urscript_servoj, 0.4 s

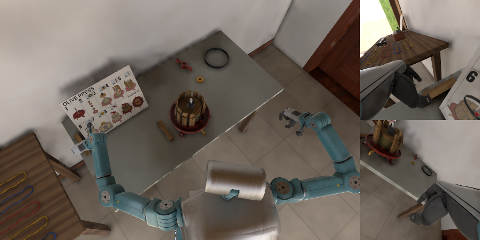R joints 99 99 -64 116 98 -69 4, 461 -440 945, 0 1 -100, 96 27 0, 19, tips 15 23 124, 15 71 126, 6 44 74. L joints 61 55 -25 71 15 -93 113, 589 655 808, 40 17 -90, 40 -91 0, 30, tips 15 -16 124, 15 -79 126, 6 -44 74. Torso joints 147. Base. Camera 33 221 2107, 42 -10 -90, -20 -98 1
servoj([1.7295, 1.7285, -1.1140, 2.0290, 1.7033, -1.2047, 0.0632]) # right
rq_move(203) # right
set_thumb([0.015, 0.023, 0.124]) # right
set_index([0.015, 0.071, 0.126]) # right
set_middle([0.006, 0.044, 0.074]) # right
servoj([1.0572, 0.9639, -0.4297, 1.2318, 0.2576, -1.6229, 1.9803]) # left
rq_move(175) # left
set_thumb([0.015, -0.016, 0.124]) # left
set_index([0.015, -0.079, 0.126]) # left
set_middle([0.006, -0.044, 0.074]) # left
set_torso([0.147])
set_base([0.000, 0.000, 0.0000])

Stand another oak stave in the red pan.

set_index([0.015, 0.070, 0.126]) # right
servoj([1.0541, 0.9510, -0.4336, 1.2174, 0.2413, -1.6210, 2.0045]) # left
rq_move(177) # left
set_thumb([0.015, -0.017, 0.124]) # left
set_index([0.015, -0.077, 0.126]) # left
set_base([0.000, 0.000, 0.0001])
